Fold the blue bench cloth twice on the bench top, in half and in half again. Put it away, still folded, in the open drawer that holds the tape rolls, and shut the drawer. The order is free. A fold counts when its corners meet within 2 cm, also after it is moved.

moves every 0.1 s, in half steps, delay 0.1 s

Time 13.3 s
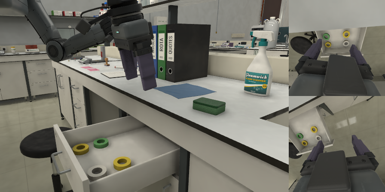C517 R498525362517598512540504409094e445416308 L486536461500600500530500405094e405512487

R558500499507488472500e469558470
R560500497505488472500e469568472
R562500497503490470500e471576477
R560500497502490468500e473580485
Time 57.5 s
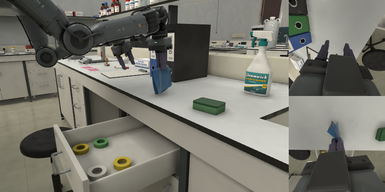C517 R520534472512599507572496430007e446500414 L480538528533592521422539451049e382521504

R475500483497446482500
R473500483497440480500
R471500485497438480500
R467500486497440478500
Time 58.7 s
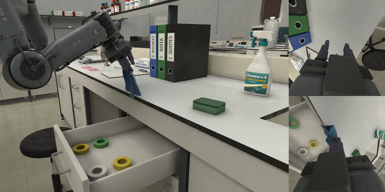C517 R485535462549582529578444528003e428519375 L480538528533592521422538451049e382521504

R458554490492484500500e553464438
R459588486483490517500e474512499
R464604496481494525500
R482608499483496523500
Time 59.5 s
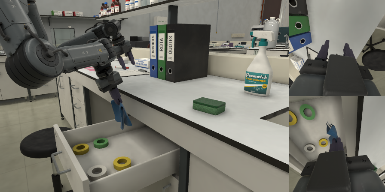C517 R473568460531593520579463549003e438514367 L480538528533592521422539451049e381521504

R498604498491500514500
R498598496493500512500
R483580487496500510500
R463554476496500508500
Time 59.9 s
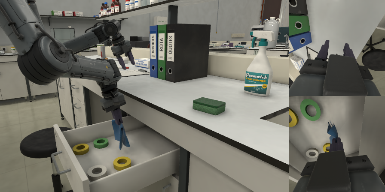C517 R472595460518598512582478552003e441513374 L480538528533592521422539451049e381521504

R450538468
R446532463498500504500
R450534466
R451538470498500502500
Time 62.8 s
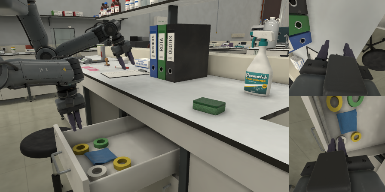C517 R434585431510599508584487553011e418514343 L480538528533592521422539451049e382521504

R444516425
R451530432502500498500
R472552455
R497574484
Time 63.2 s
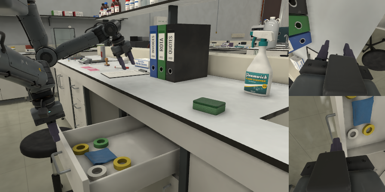C517 R420588411512599508583485553000e432499326 L480538528533592521422539451049e381521504

R504566506
R504542508
R502520500
hold
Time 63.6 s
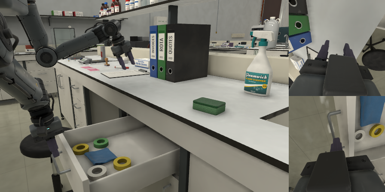C517 R420602410513599508583485553000e433501330 L480538528533592521422539451049e381521504

R500500500
hold
hold
R508500504
R517500511500500496500
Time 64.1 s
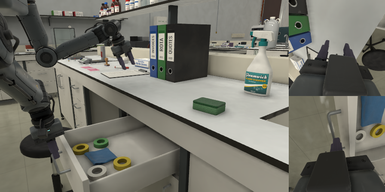C517 R420602410512599508583485553000e433501330 L480538528533592521422539451049e381521504

R527502519502500494500
R535502524504500494500
R545500530506500490500
R560500539509502484500
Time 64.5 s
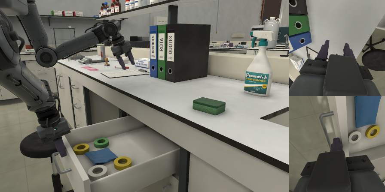C517 R426603414516598510583481553000e435502332 L480538528533592521422539451049e381521504

R578500550513500481500
R589500556515500479500e536500534
R591500558515500477500
R591500556515500475500
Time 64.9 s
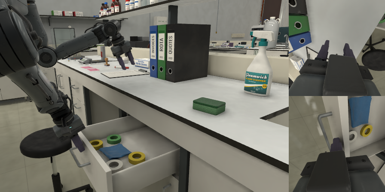C517 R439603422528594518580467551000e440502338 L480538528533592521422539451049e381521504

R589500556515500477500
R587498556515502477500
R587498554515502477500
R585496554515500477500
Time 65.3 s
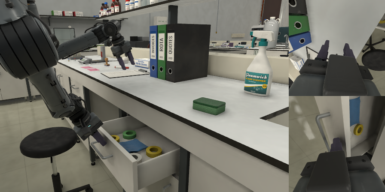C517 R461604436546584529571446545000e445504347 L480539528533592521422539451049e381521504

R585496554513500477500e518506549
R587496556515500477500
R587494556515500477500
R585494554515500479500
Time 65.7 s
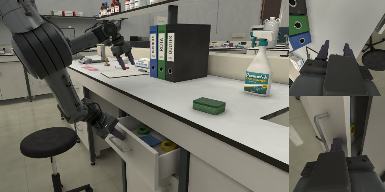C517 R477604446558573536561432539000e448506358 L480539528533592521422538451049e382521504

R582494552515500479500
R576494548513502481500
R558494537509502484500
R537496524506500490500
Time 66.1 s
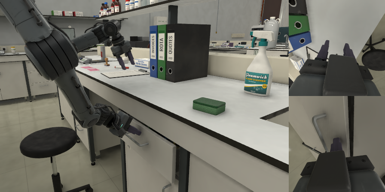C517 R495603458569557544549418530000e447509371 L480538528533592521422539451049e382521504

R517500511
hold
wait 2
R502500502
R506500502
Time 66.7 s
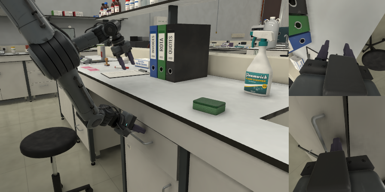C517 R499603460571554545546416529000e446510375 L480538528533592521422539451049e382521504

R508500504
R510500506
R510500504
R508500504
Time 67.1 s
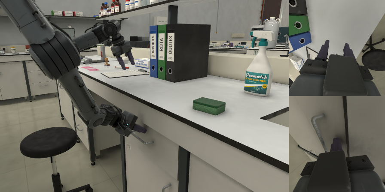C517 R500603461571554545546416529000e447510376 L480538528533592521422539451049e382521504

R506500504
R506500504
R506502502
R506502502
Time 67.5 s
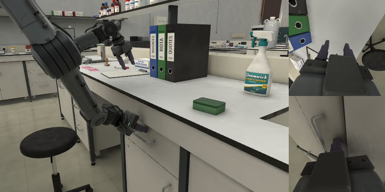C517 R502602462571554545546416529000e447510377 L480538528533592521422539451049e382521504

R502500500
hold
hold
hold
hold
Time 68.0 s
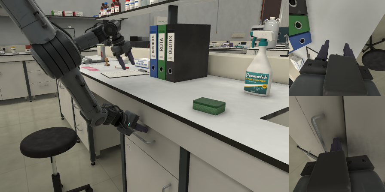C517 R502602462571555545546416529000e447510377 L480538528533592521422539451049e382521504

hold
R492502496
R481500487500500500510
R457496472498500502500
R442488461494500508540
R430478455489500514500
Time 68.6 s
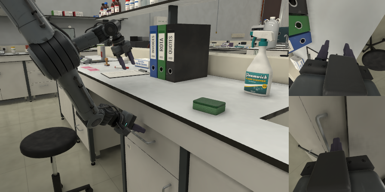C517 R497602459570555545547417529000e446510373 L480538528533592521422539451049e382521504

R426470452487500517540e516474425
R430470455489500519535
R440472461489500517528
R457480474491500514500
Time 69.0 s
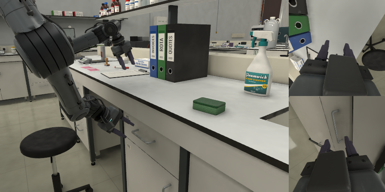C517 R481596448563567539557426536056e449505357 L480538528533592520422539451049e382521504

R475488487496500508500
R488496493
R496500498
hold
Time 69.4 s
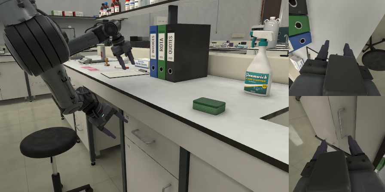C517 R474592444558573536561431539070e449503351 L480538528533592521422539451049e382521504

hold
hold
hold
hold
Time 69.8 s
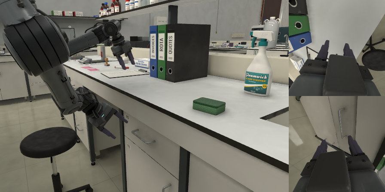C517 R474593444558573536561431539070e449503351 L480538528533592521422539451049e382521504

hold
hold
hold
hold
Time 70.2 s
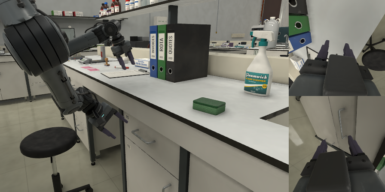C517 R474593444558573537561431539070e449503351 L480538528533592521422539451049e382521504

done
